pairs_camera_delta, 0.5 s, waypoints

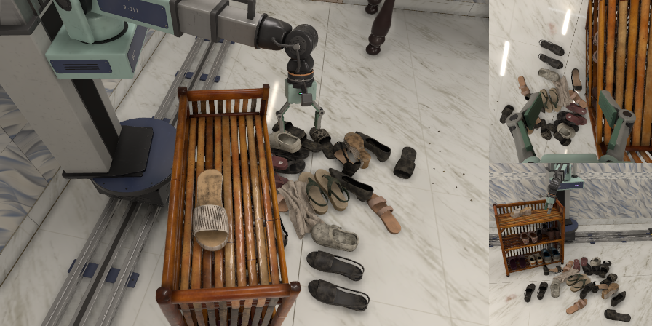R 151 -98 906, 7 83 55, -100 9 -1, 87. Base. Camera 1386, 0 -61 -79

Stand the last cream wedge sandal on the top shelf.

position x=+189 y=-39 z=+109 rotation rx=+14.9 ry=-1.8 rz=-6.6
